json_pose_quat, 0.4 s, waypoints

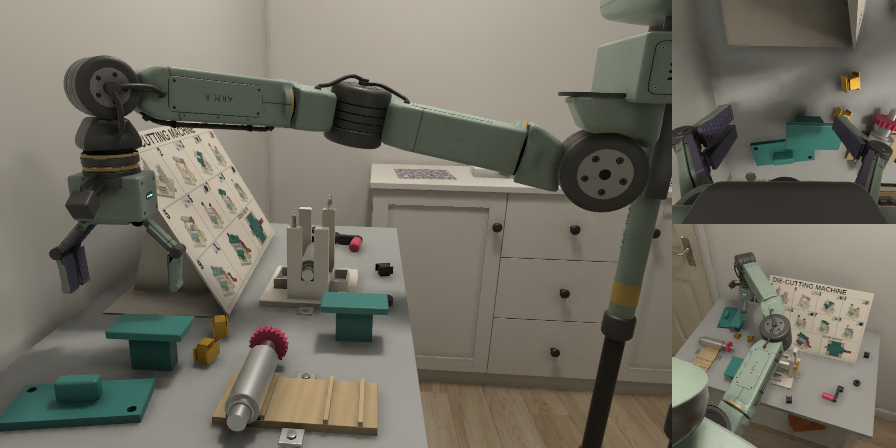R 829 263 866, 0 0 -100, -98 -19 0, 116. Base. Camera 444 753 1118, 21 -94 -28, -97 -22 2
{"arm": {"position": [0.829, 0.263, 0.866], "rotation": [0.002, 0.773, -0.635, -0.001], "gripper": 0.116}, "base": [0.000, 0.000, 0.000]}

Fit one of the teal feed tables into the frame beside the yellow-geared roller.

{"arm": {"position": [0.775, 0.286, 0.863], "rotation": [0.000, 0.761, -0.648, 0.000]}}
